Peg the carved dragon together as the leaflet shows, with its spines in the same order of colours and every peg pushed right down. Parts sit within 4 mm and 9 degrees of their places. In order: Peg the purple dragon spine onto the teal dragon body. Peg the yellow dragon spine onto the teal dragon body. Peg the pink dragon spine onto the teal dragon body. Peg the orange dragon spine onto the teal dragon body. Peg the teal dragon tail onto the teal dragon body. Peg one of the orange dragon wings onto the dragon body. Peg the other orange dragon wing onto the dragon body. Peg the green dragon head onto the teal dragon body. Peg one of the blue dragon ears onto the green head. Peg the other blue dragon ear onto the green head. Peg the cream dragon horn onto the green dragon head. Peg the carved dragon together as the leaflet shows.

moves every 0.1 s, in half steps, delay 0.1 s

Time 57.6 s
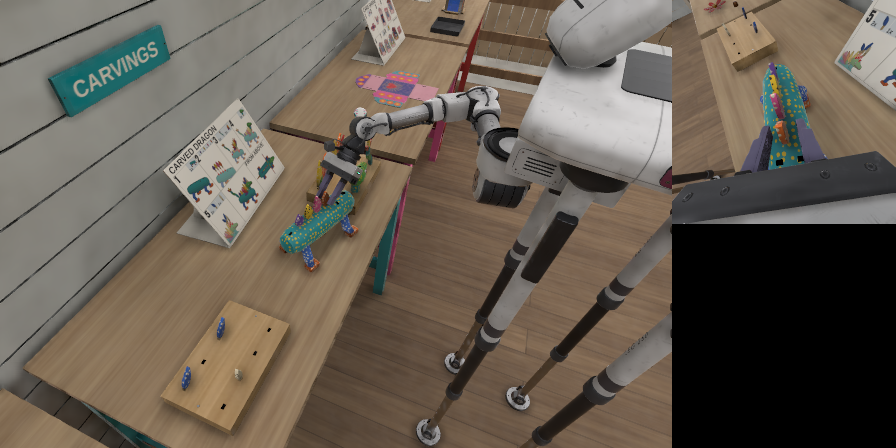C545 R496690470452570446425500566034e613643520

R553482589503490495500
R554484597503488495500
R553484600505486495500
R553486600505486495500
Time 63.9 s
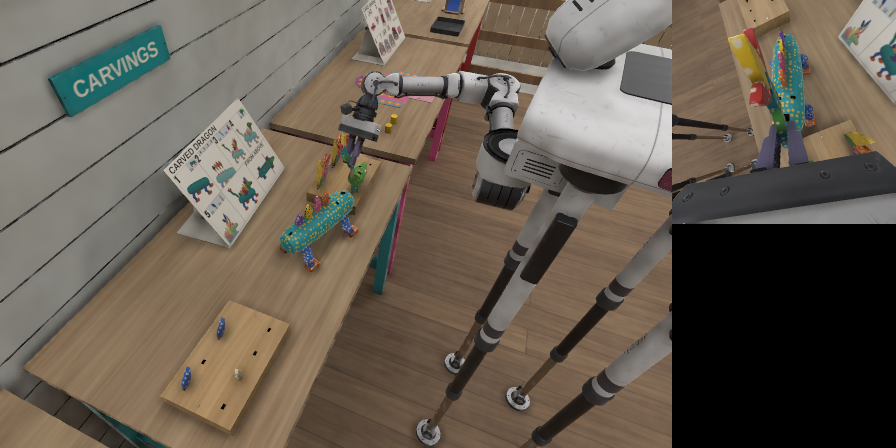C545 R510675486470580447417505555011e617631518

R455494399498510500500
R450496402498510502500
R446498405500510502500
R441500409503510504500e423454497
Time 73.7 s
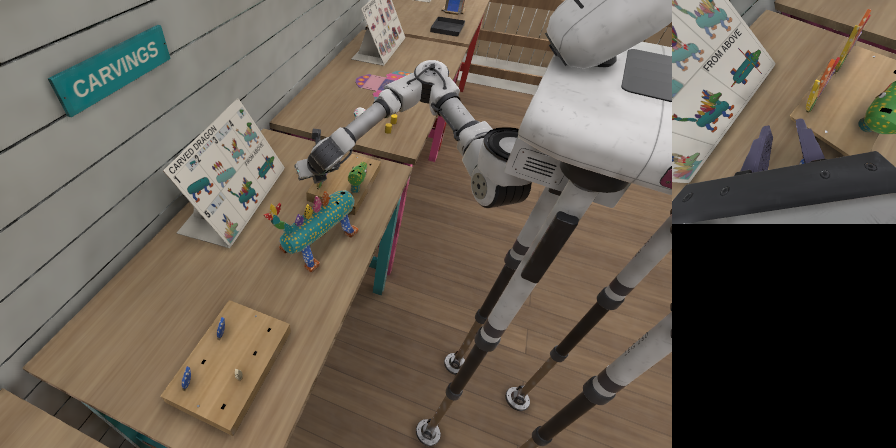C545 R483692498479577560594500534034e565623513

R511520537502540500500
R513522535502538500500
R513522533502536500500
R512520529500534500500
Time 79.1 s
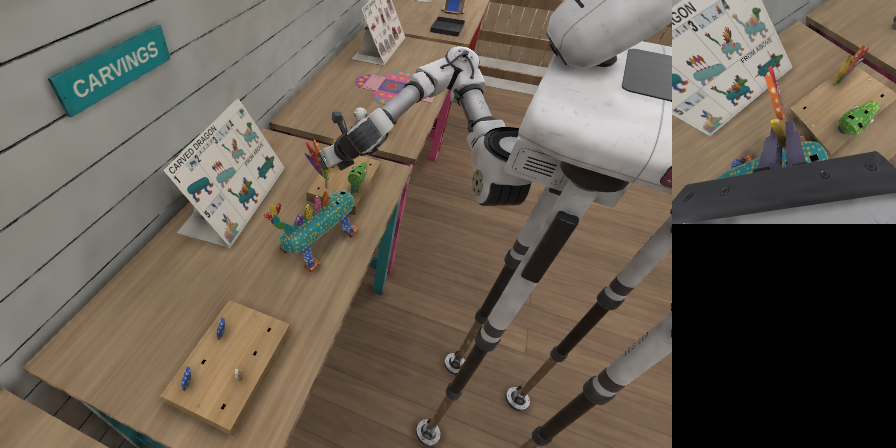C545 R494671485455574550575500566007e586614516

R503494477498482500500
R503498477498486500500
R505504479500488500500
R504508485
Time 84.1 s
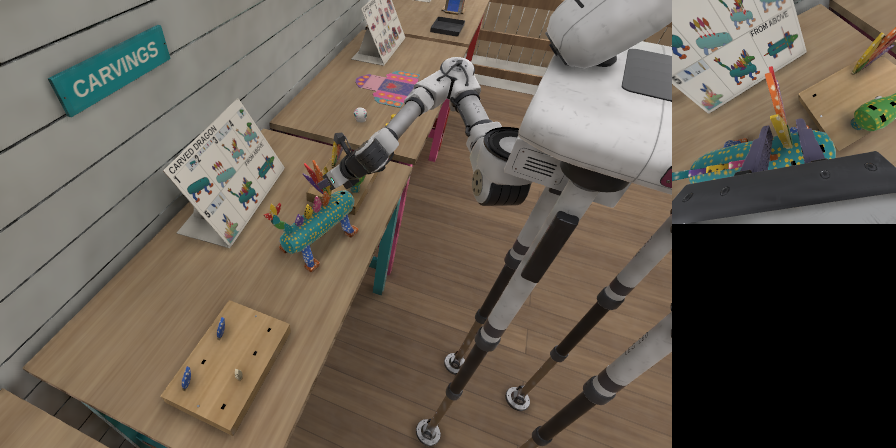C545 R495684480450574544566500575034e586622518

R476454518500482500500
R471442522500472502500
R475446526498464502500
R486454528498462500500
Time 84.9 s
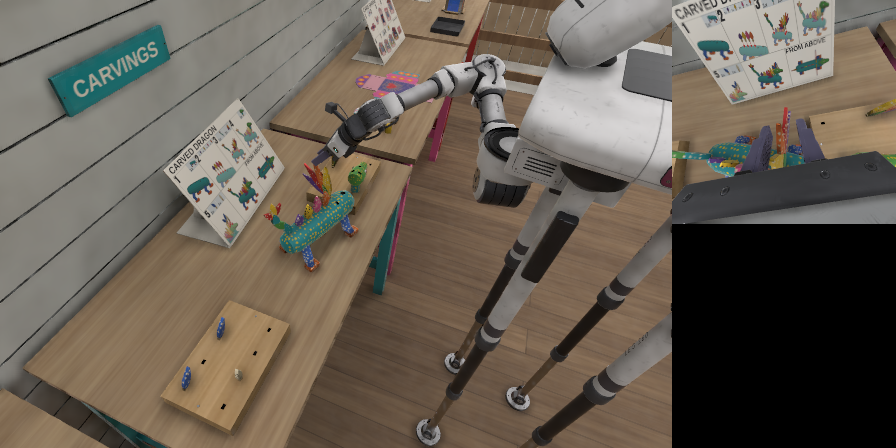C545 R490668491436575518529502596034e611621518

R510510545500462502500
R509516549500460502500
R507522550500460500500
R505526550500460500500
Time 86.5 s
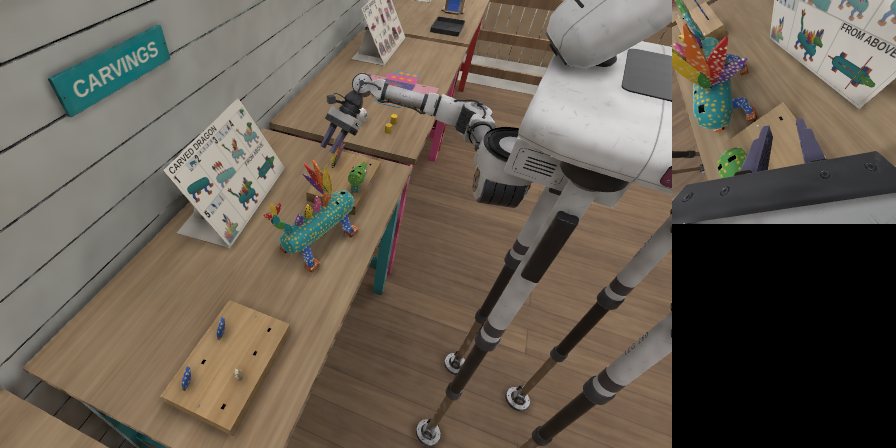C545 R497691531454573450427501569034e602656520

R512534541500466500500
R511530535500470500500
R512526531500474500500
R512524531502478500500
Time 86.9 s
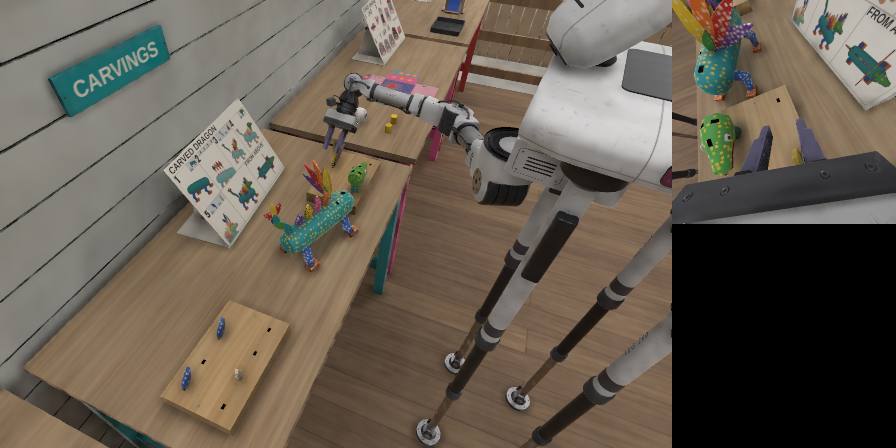C545 R499698539466572440413501550034e590657520

R512524529502482500500
R512524527502488500500
R509520519500494500500
R503514510
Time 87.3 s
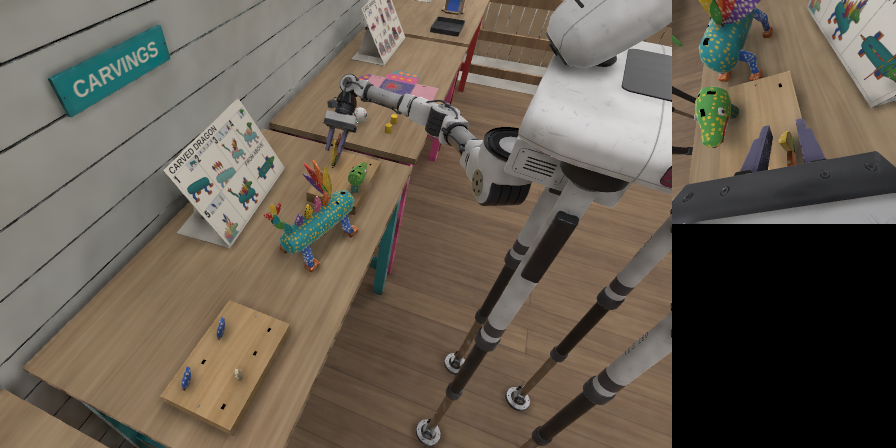C545 R502703544473573437408500540034e582657519

R500508502
R500504500
R500502500
R500502500
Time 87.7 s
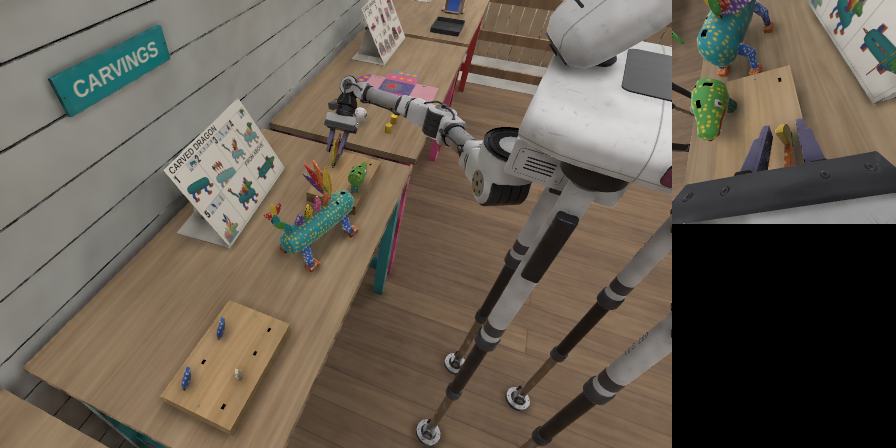C545 R502704545473572437408501540034e582657518

hold
hold
hold
R501496504
R501494506
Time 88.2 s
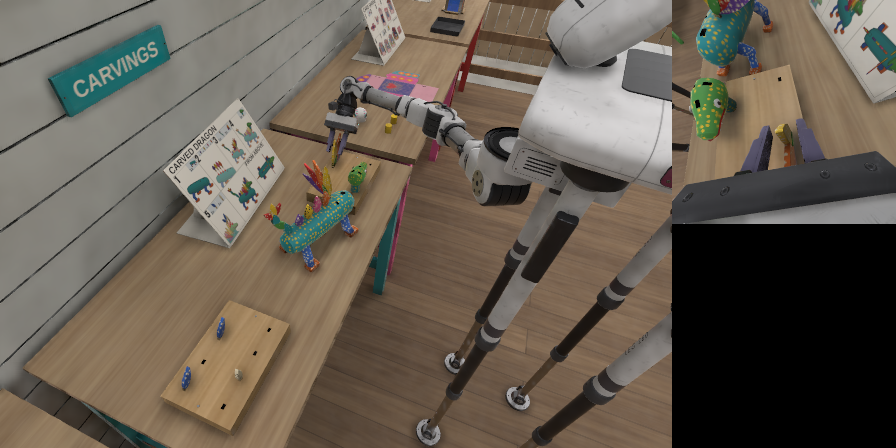C545 R502704545473572437408501540034e582657518

hold
hold
hold
R500500500500500500466
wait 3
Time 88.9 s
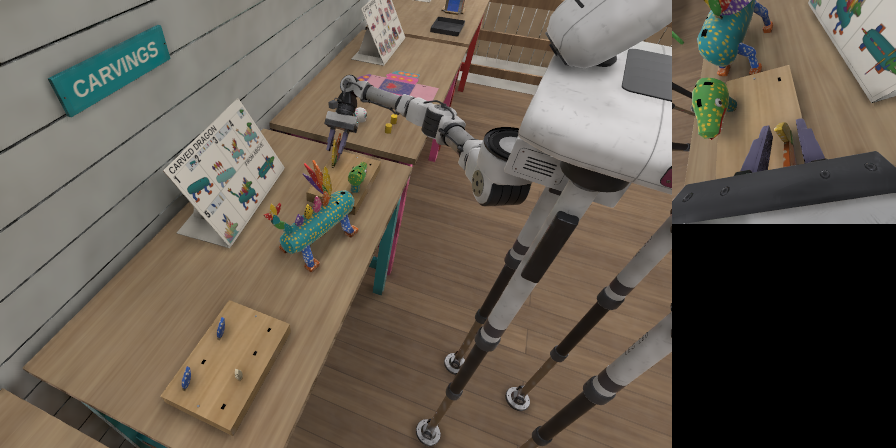C545 R502704545473572437408501540030e581657518

hold
hold
hold
hold
hold
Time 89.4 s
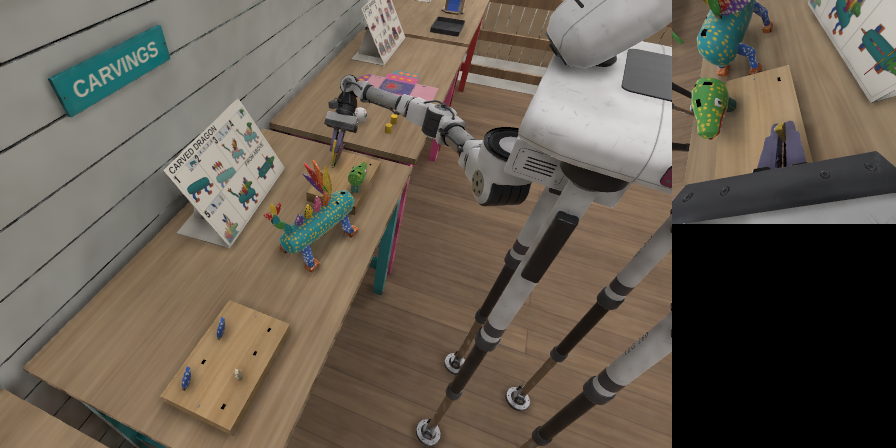C545 R502704546473572437408500540007e581657518

hold
R500484500
R500466500
R500448500
R500442498500502498500
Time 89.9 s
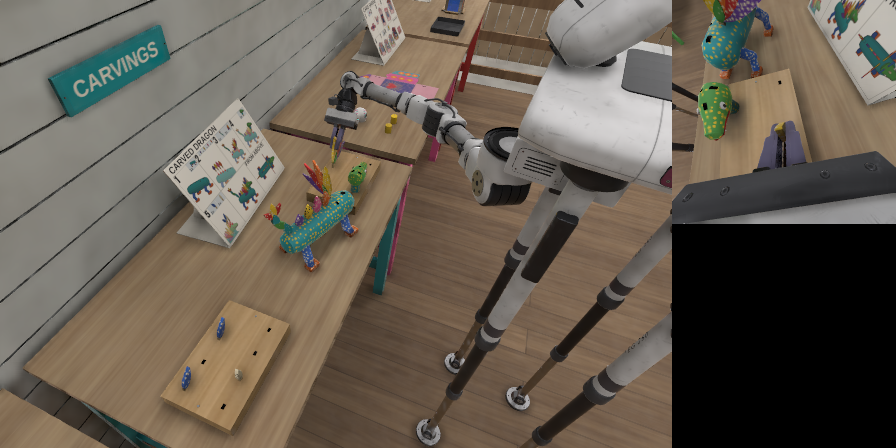C545 R502698546473573437408500540007e582654519

R499440490500512498500
R497442478500524500500
R496450470500532500500
R493452467500536500500
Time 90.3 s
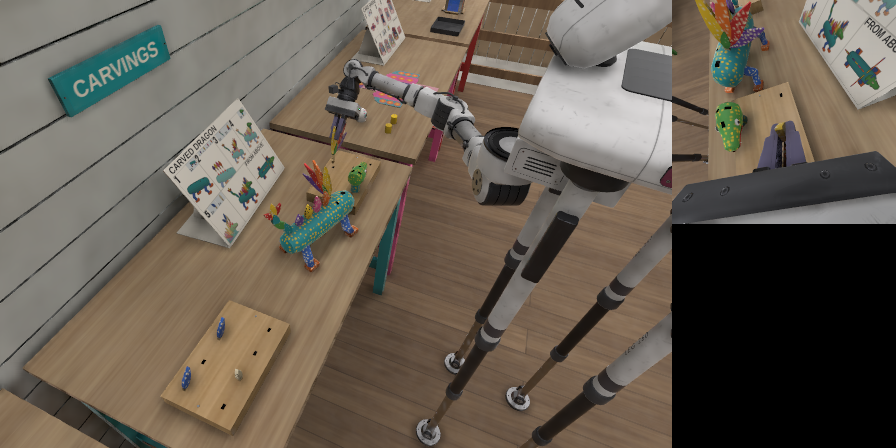C545 R502686542465573441415501552007e592651520

R493456465500538502500
R495456464500540502500
R497458464500538500500
R495460466500536500500
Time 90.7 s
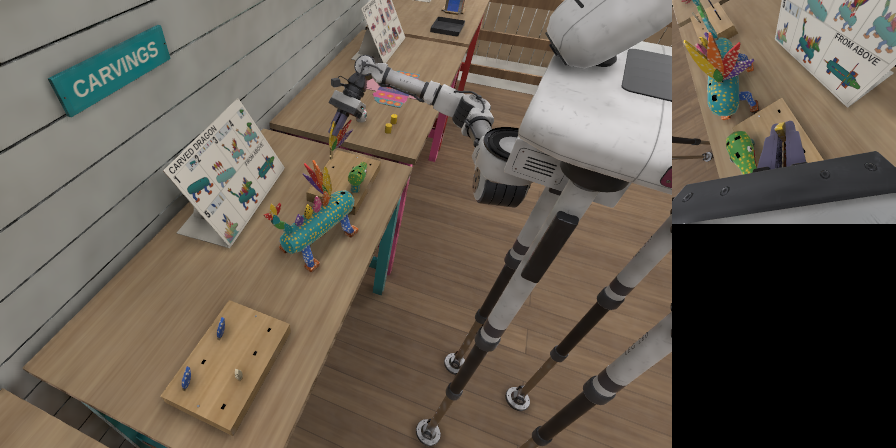C545 R500677535450573454432501574007e608649520

R495466468500532500500
R496468472500528502500
R499472476500526502500
R499474480500524500500
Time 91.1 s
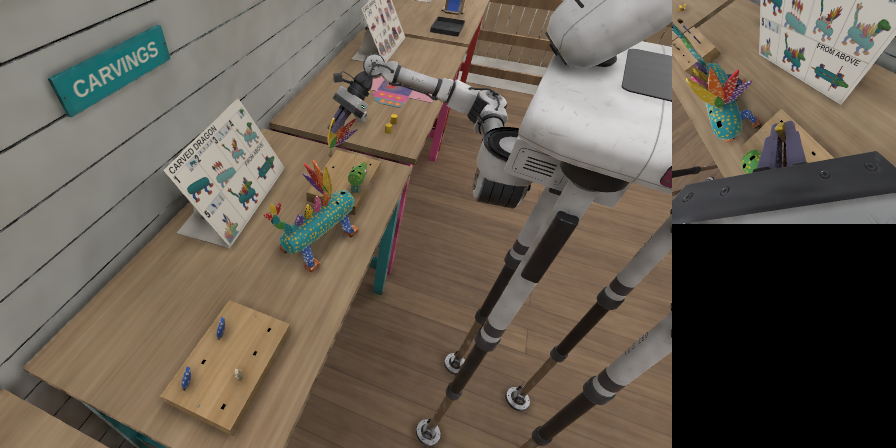C545 R499670529441573465450501586007e617645519

R499478482500520500500
R498480484500518500500e520474495
R498490484500516500500e518480495
R500498484500514500500e516486496
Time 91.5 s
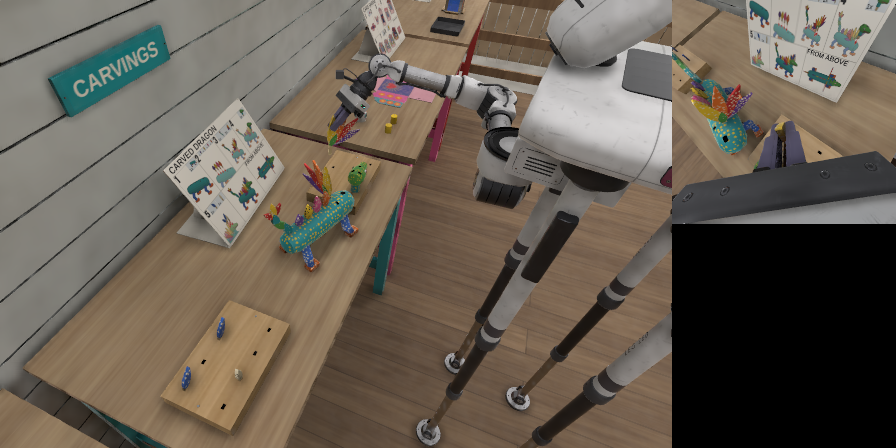C545 R499666525438574474462501592007e621640518

R500504484500510500500e514492496
R500504488500510500500e512490496
R501504490e512492496
R499500494500504500500e508492497
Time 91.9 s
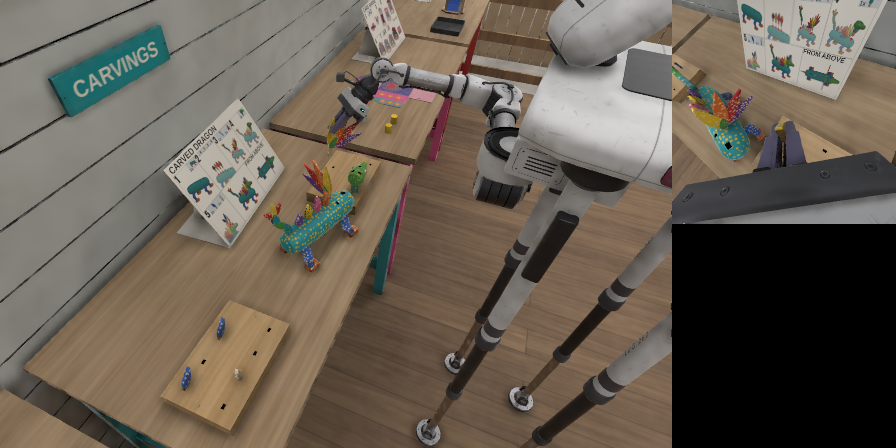C545 R499667522436573478468501595007e624639517

R499500496500502500500e500500500
R500500498e504502499
hold
hold
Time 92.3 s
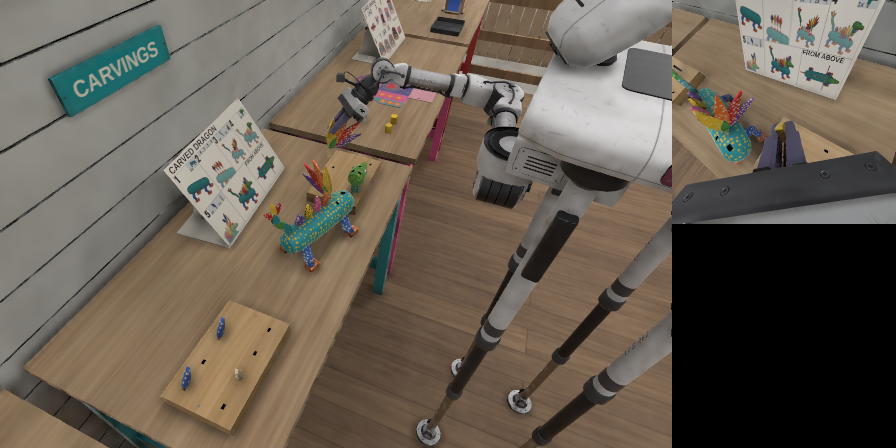C545 R499667522436573479469501595007e624638517

hold
B495506500
B486515500
B476525500
B470531500
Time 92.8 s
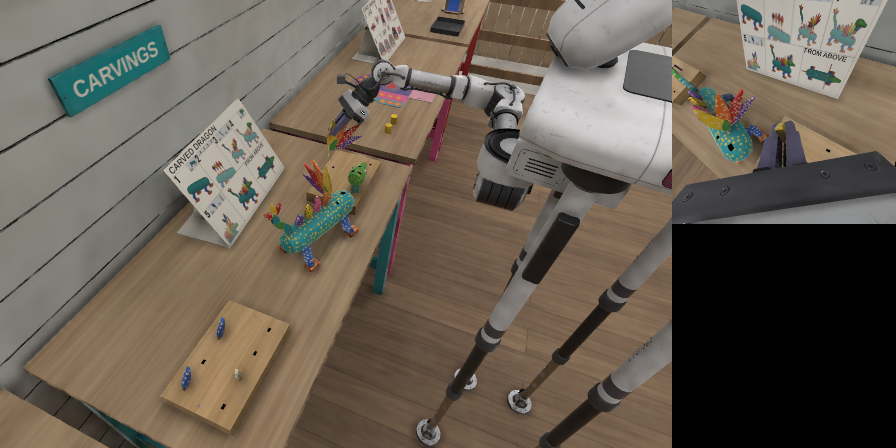C545 R500668517436573478469501595007e626638510

B469532500
B473529500
B481521500
B491510500
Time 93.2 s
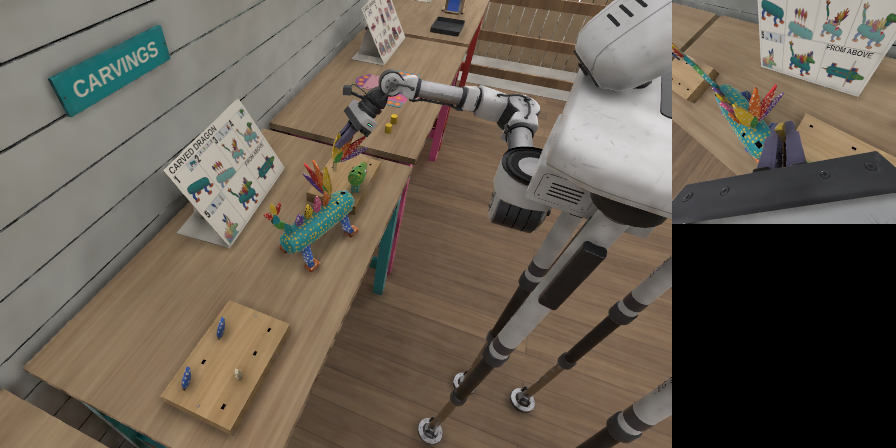C545 R504667500435573479469501595007e629638494

hold
hold
hold
R500498498
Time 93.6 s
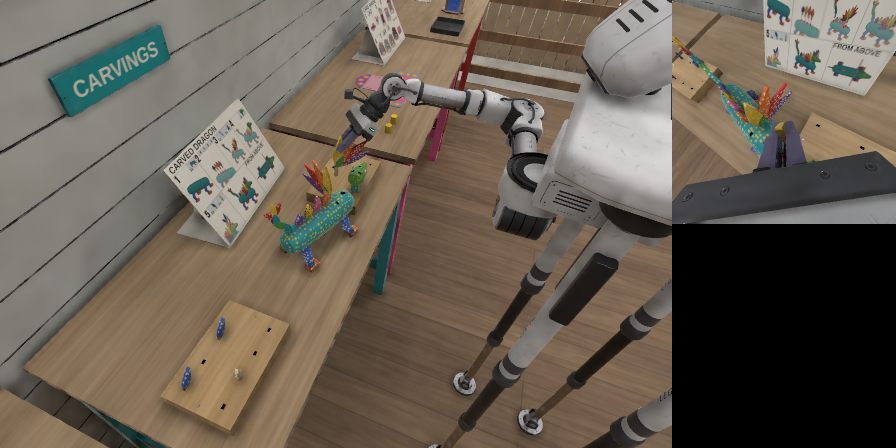C545 R504667499436573478469501595007e629638494

hold
hold
R501496492500506500500
R503492481500514500500
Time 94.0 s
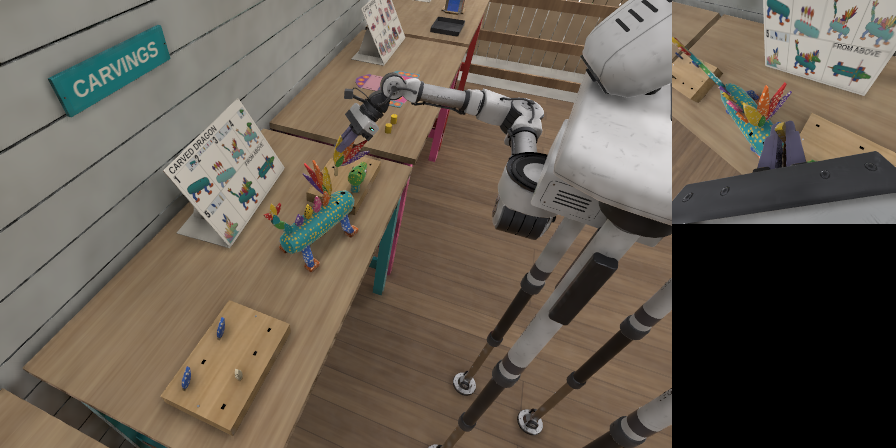C545 R504667499436573479469501595007e630638493

R505492475502526500500
R504496473502532500500
R504498469500536500500
R506498469500536500500
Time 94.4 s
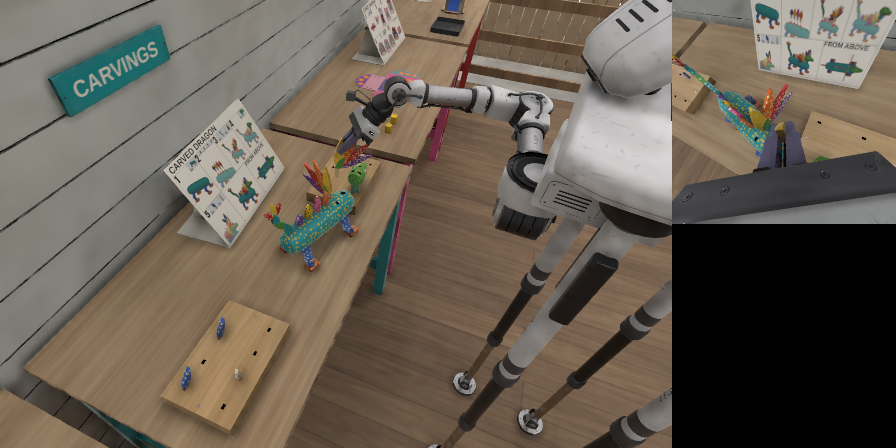C545 R505666493433574492488500599007e634628491

R506498469500536500500
R506498469500538498500
R506498469500536498500
R506498469500536500500e485460492
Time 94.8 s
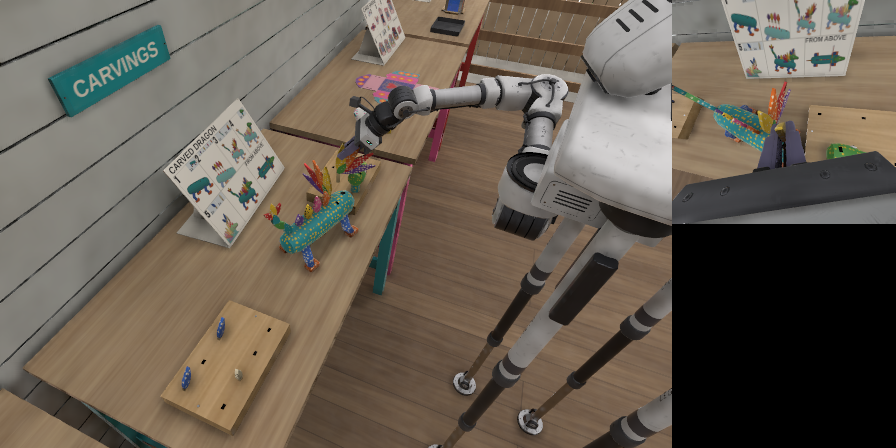C545 R506666487434574509514500599007e634614487

R506500473500534500500e482490503
R505498475500532500500e477498507
R503500477500530500500e473506512
R501500476500528500500e468514517
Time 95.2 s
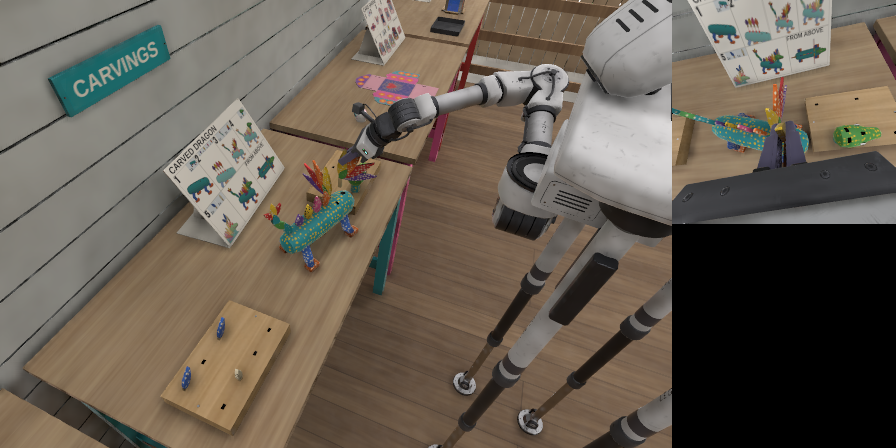C545 R507665481438574524537500593007e630613488

R499500478500524500500e464506513
R499500480500522500500
R497500482500522500500
R496502484500522500500e457502510
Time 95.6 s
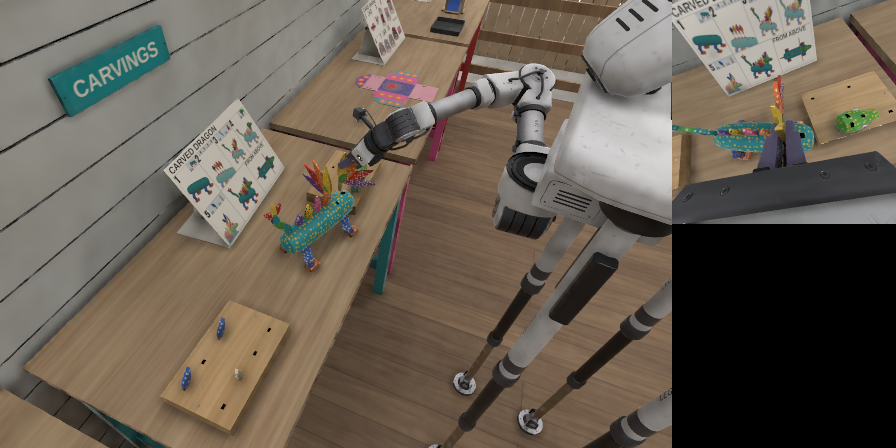C545 R507666476443574535552500585007e622612490

R494502485500520500500e455514512
R494504485500516500500e459516512
R494506485502514500500e459506508
R492508485502512500500e460498506
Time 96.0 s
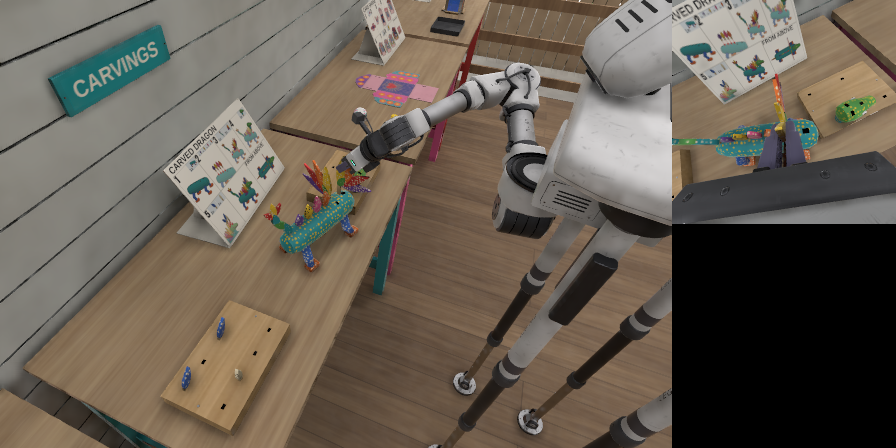C545 R506666473448574542563501578007e614615492

R494512489e472498502
R497512496
R500510500
R500508500
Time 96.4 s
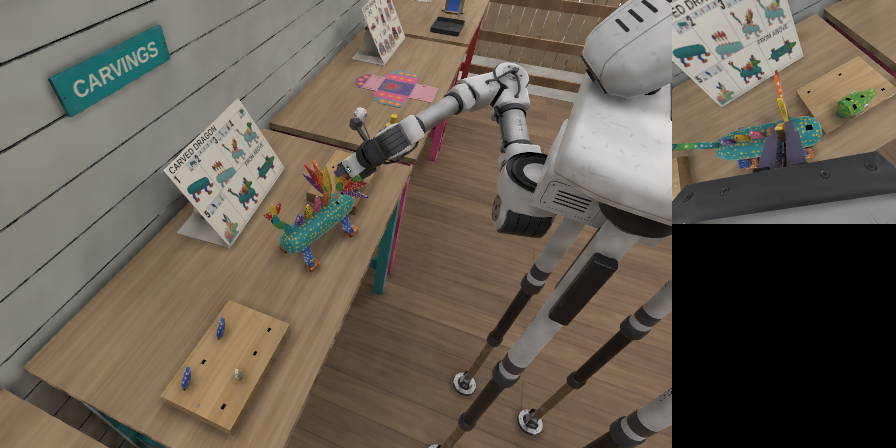C545 R505669472450574544566500575007e610615493

hold
R500502500
R500502500
hold
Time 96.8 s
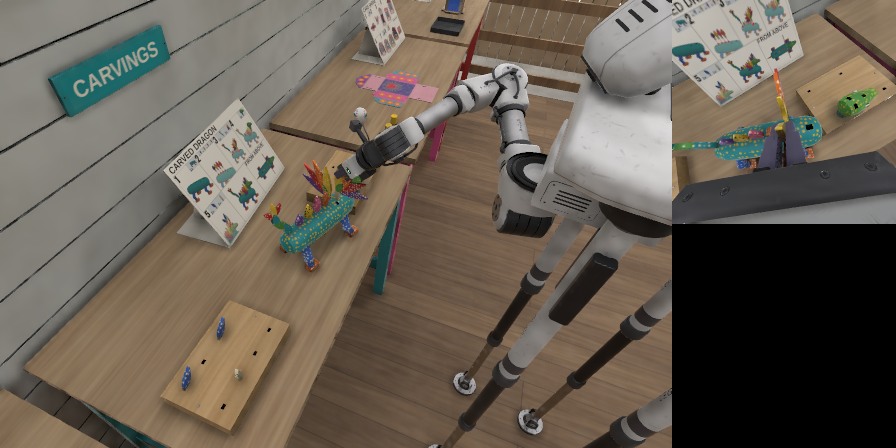C545 R505669472450574544566500575007e610615493

hold
hold
R500502500
R502506500
R502510500
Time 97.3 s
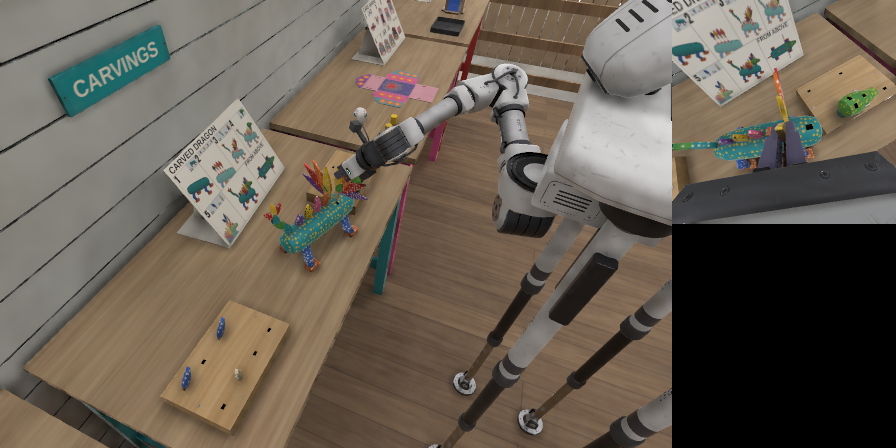C545 R505670471450574544566500575007e610616493

R500510500
R500512500
R500512500
R500512500
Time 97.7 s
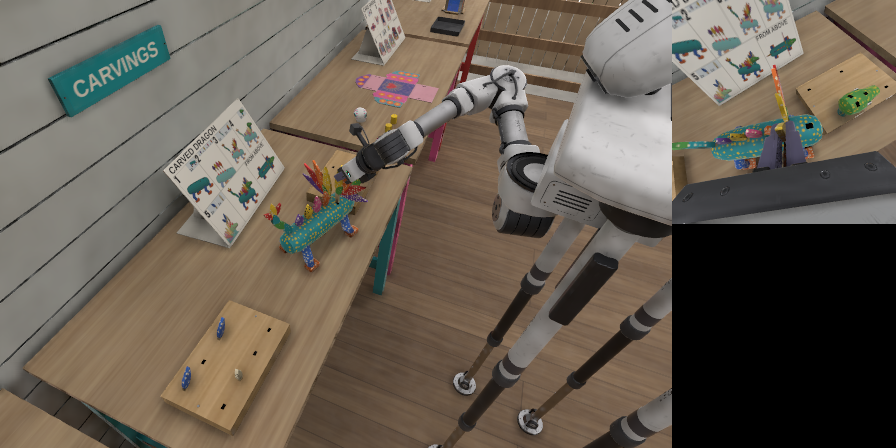C545 R505673472450574544566500575007e610617494

R500512500
R500512500
R500512500
R500512500
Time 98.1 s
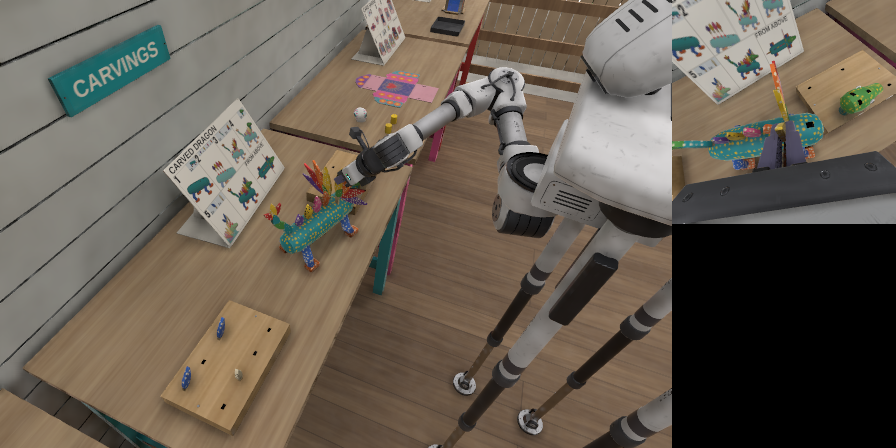C545 R505675471450574544566500575007e609618494

R500512500
R500510500
R500512500
R500512500
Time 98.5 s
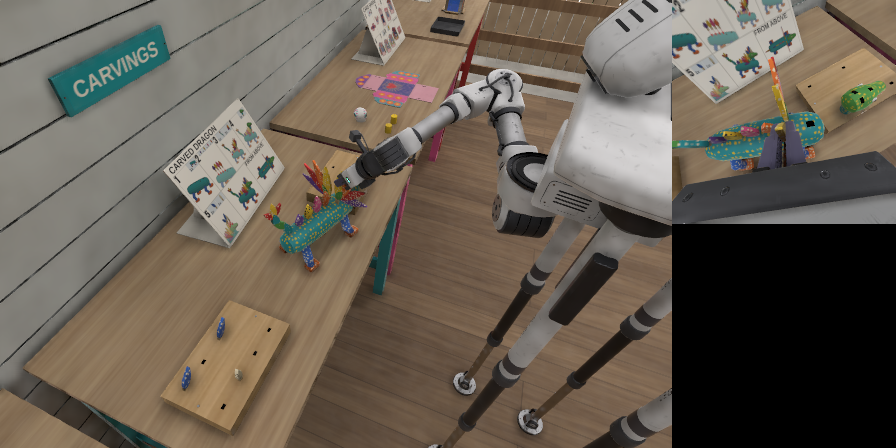C545 R505677471450574544566500575007e608620494

R500512500
R500510500
R500512500
R502512500
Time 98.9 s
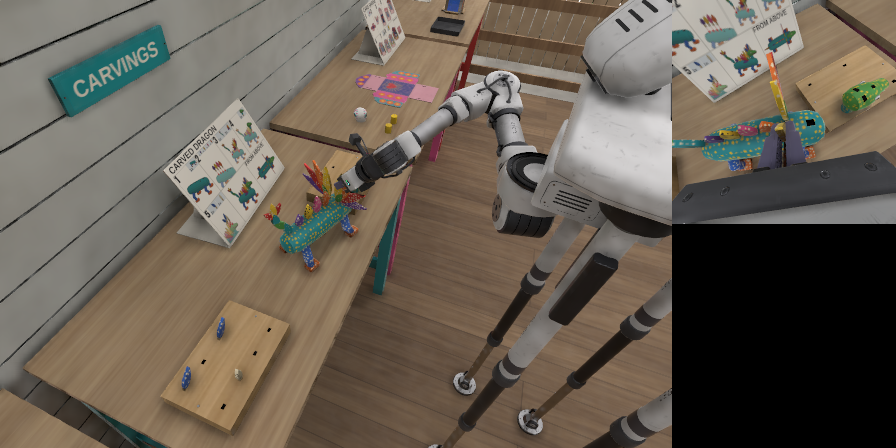C545 R505680471450574544566500575007e608621495

R500512500
R500512500
R500500500
hold
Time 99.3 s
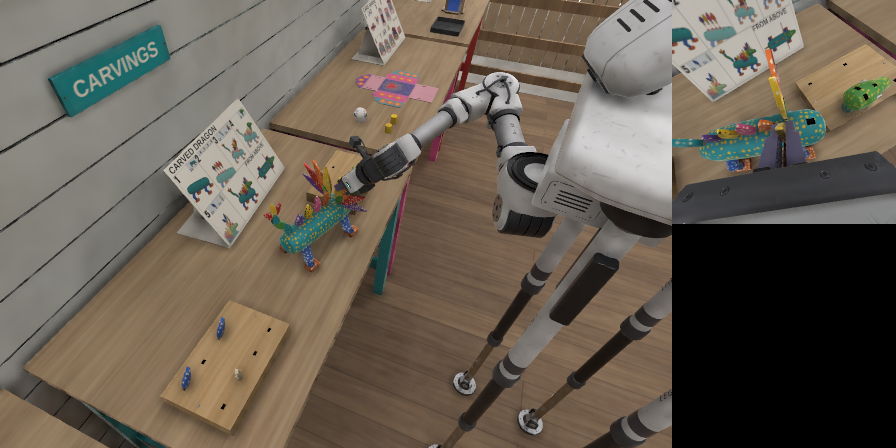C545 R505681471449574545566500575007e608622495

hold
hold
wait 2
R500500500498500500540
R500500500498500500540
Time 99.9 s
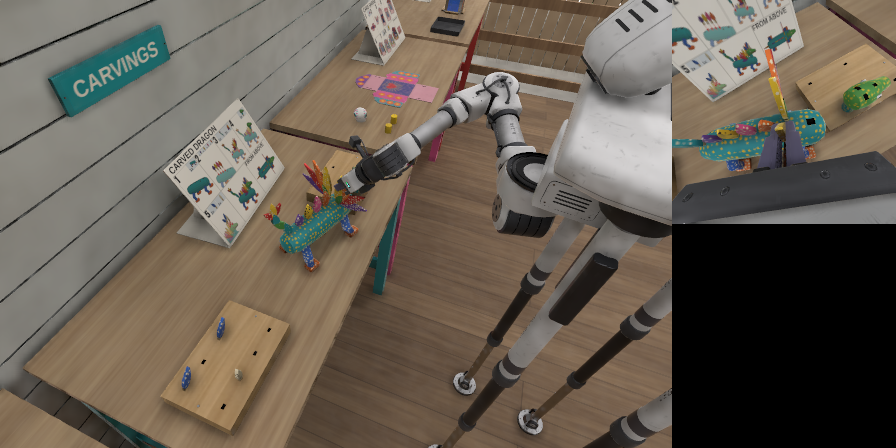C545 R505681471450574544566500575007e608622495

R500500500500500500540
R500500500500500500540
R500500500500500500540
R500500500500500500540
